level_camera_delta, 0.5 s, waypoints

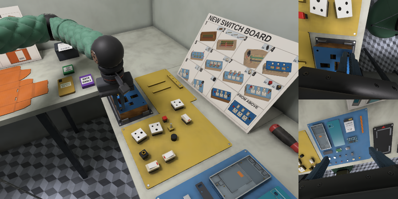R 251 256 38, 0 100 0, 42 0 -91, 110. L -127 419 435, 0 100 0, -96 0 -30, 8. Base. Camera 489, -4 67 74, 100 6 0

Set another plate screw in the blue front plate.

R500500500500500500500 L500508500500500500492 B500500500
